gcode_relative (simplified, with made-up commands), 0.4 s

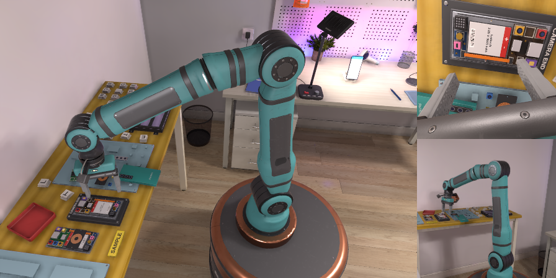R 566 321 54, -6 9 -99, 85 53 0, 83. Camera 63 769 809, 24 -70 -67, -95 -32 0

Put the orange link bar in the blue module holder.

G91 G1 X-3.0 Y4.8 Z-6.3 A-3.8 B-2.0 C-14.8 S82.6
